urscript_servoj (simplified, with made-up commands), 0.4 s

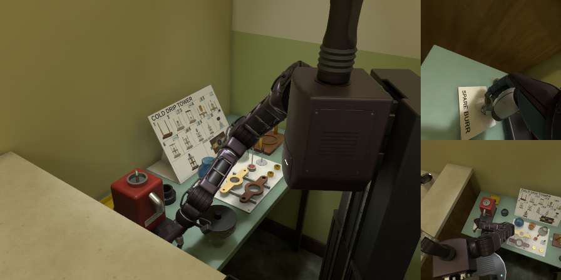R joints 27 37 -76 95 6 -44 55, 410 -76 34, 0 0 -100, 91 42 0, 14, tips 13 26 104, 20 54 105, 6 52 105, -8 34 53, -18 33 48. Torso joints 781. Base. Camera 245 653 860, 6 -86 -50, -100 -6 0
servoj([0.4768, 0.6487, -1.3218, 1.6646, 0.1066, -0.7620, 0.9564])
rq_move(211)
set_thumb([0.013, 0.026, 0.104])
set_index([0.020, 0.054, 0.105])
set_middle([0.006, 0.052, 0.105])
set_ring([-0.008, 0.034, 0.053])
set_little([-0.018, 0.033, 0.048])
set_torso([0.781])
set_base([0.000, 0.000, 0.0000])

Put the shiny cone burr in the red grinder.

servoj([0.4864, 0.6633, -1.3192, 1.7055, 0.1224, -0.7913, 0.9508])
rq_move(254)
set_thumb([0.014, 0.039, 0.100])
set_index([0.019, 0.048, 0.103])
set_middle([0.005, 0.045, 0.103])
set_ring([-0.008, 0.034, 0.051])
set_little([-0.017, 0.033, 0.046])
